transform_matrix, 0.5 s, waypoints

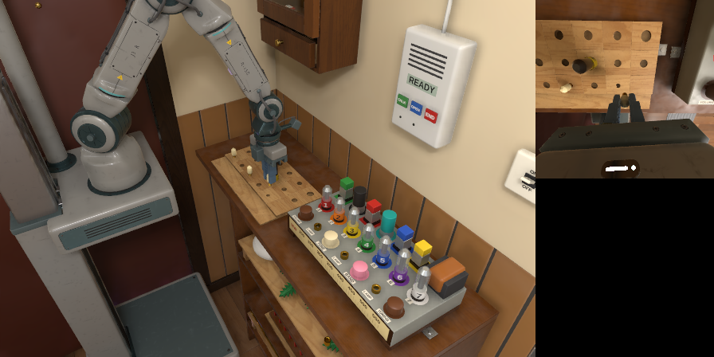R 435 -143 88, 0 0 -100, 11 -99 0, 15. Base. Camera 39 -954 776, 34 71 -61, 88 -46 -5
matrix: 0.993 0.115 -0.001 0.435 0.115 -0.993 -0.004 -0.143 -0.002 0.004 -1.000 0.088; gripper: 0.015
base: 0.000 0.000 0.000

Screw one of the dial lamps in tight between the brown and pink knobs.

matrix: 0.779 0.627 0.001 0.440 0.627 -0.779 -0.003 -0.270 -0.001 0.003 -1.000 0.135; gripper: 0.010
